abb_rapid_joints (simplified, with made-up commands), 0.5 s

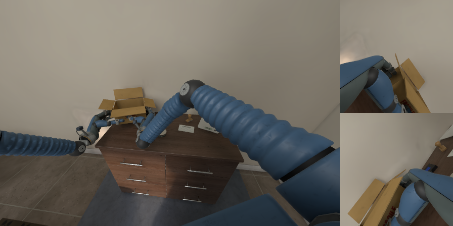R joints 96 -7 32 79 17 79 54, 904 23 127, 87 50 -7, 50 -87 -3, 141, tips 27 -9 198, 37 158 200, 7 158 200, -22 159 194. L joints 95 32 34 83 -55 52 77, 893 186 138, 46 -89 -4, -89 -46 0, 141, tips 26 9 198, 37 -158 200, 7 -158 199, -22 -159 194. Torso joints 266. Camera 108 -21 634, 80 -22 -55, -26 -97 0
T_ROB_R: MoveAbsJ [95.5,-6.9,32.2,78.6,17.3,78.7,53.6], v10, fine, tool0;
T_ROB_R: g_MoveTo 141.2;
T_ROB_R: Set_thumb [26.6,-8.8,197.7];
T_ROB_R: Set_index [37.2,158.2,199.7];
T_ROB_R: Set_middle [7.3,158.3,199.7];
T_ROB_R: Set_ring [-22.0,159.3,193.7];
T_ROB_L: MoveAbsJ [94.8,32.1,33.9,82.8,-54.6,52.4,76.5], v10, fine, tool0;
T_ROB_L: g_MoveTo 141.1;
T_ROB_L: Set_thumb [26.4,8.8,197.9];
T_ROB_L: Set_index [37.0,-157.9,199.6];
T_ROB_L: Set_middle [7.3,-158.5,199.3];
T_ROB_L: Set_ring [-22.0,-159.5,193.6];
Set_torso [266.4];

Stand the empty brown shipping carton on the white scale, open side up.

T_ROB_R: MoveAbsJ [98.1,-3.9,31.6,85.8,16.8,82.5,55.5], v60, fine, tool0;
T_ROB_R: g_MoveTo 137.9;
T_ROB_R: Set_thumb [26.5,-9.4,198.0];
T_ROB_R: Set_index [37.3,153.7,200.6];
T_ROB_R: Set_middle [6.7,155.7,200.1];
T_ROB_R: Set_ring [-22.0,159.1,193.7];
T_ROB_L: MoveAbsJ [95.6,30.3,34.5,85.1,-54.8,52.6,75.3], v80, fine, tool0;
T_ROB_L: g_MoveTo 139.0;
T_ROB_L: Set_thumb [26.8,8.4,197.7];
T_ROB_L: Set_index [36.9,-156.4,200.2];
T_ROB_L: Set_middle [7.7,-155.9,199.7];
T_ROB_L: Set_ring [-22.0,-159.3,193.7];
